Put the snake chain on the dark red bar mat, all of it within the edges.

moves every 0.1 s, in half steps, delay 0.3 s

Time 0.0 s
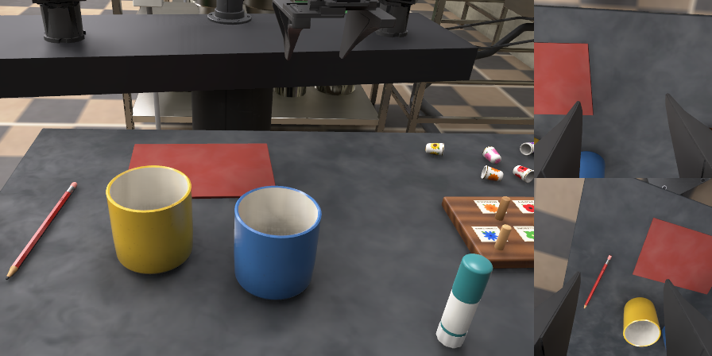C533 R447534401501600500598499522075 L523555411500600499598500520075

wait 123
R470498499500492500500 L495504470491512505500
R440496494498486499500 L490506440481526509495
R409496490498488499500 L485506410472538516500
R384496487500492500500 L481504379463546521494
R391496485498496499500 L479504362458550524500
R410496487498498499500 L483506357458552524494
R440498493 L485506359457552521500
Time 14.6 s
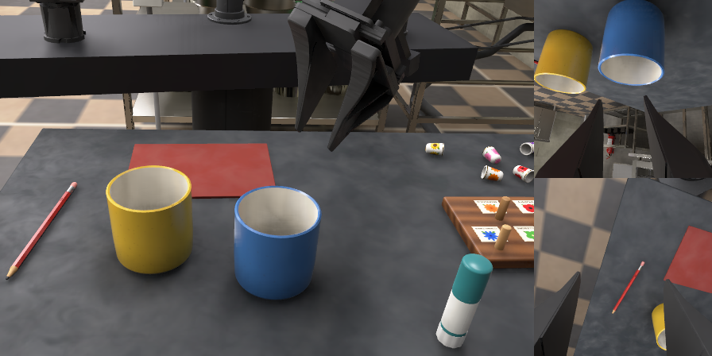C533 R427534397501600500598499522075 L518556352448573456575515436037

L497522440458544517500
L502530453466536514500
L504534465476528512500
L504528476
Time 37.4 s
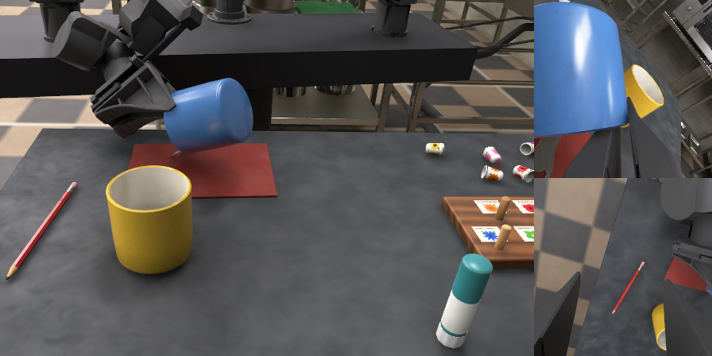C533 R427534397501600500598499522075 L478565389540512409447422466008

hold
hold
hold
hold
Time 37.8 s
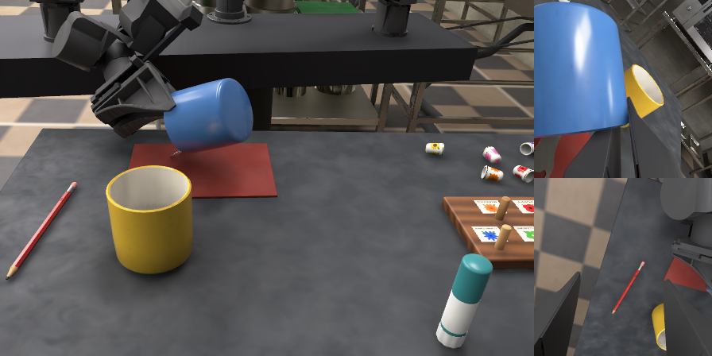C533 R427534397501600500598499522075 L478565389540512409447422466008

hold
hold
hold
hold
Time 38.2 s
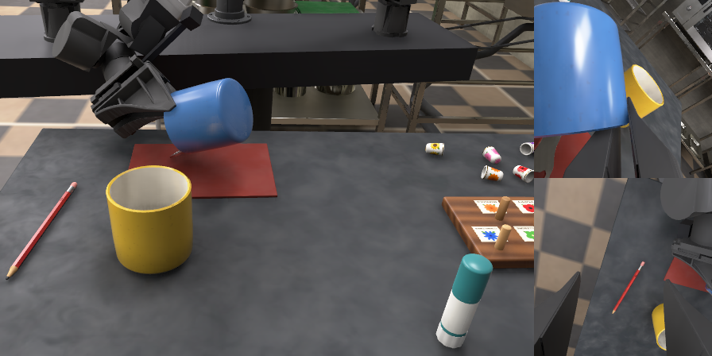C533 R427534397501600500598499522075 L478565389540512409447422466008

hold
hold
hold
hold
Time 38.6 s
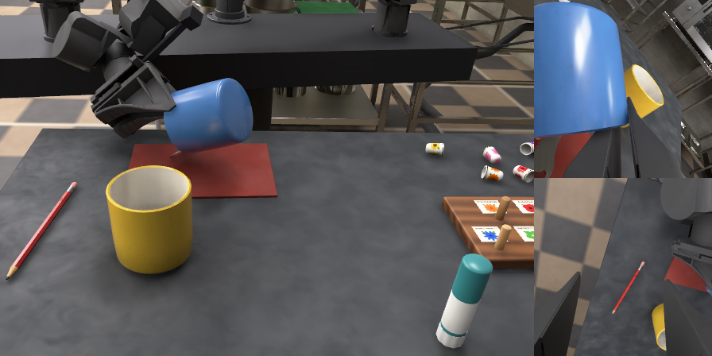C533 R427534397501600500598499522075 L478565389540512409447422466008

hold
hold
hold
hold
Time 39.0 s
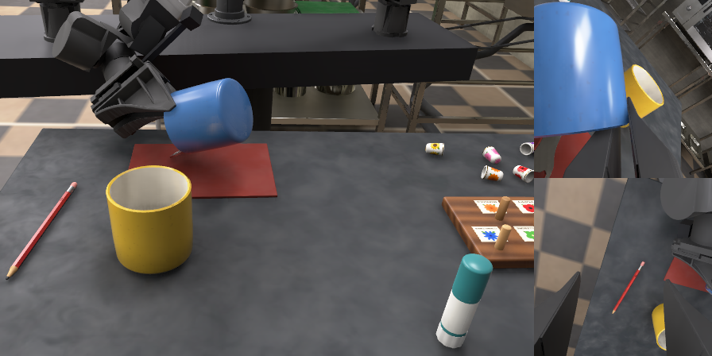C533 R427534397501600500598499522075 L478565389540512409447422466008

hold
hold
hold
hold
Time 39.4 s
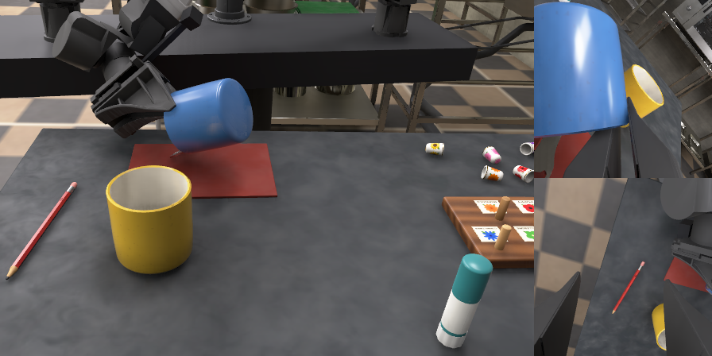C533 R427534397501600500598499522075 L478565389540512409447422466008

hold
hold
hold
hold
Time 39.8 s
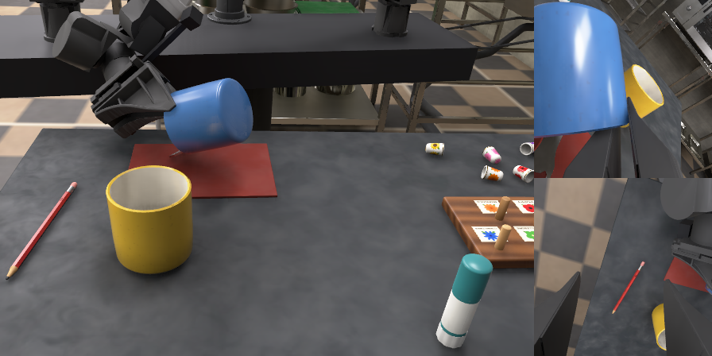C533 R427534397501600500598499522075 L478565389540512409447422466008

hold
hold
hold
hold
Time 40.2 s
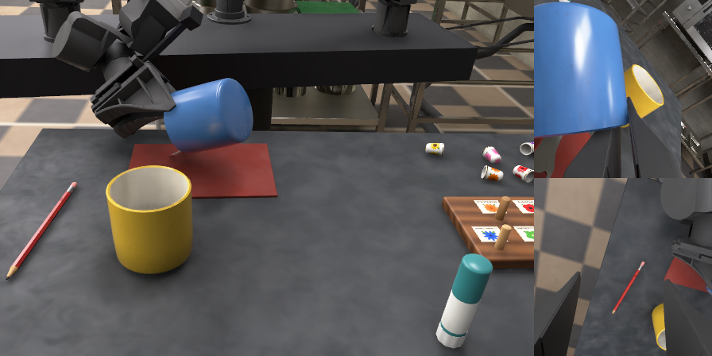C533 R427534397501600500598499522075 L478565389540512409447422466008

hold
hold
hold
hold
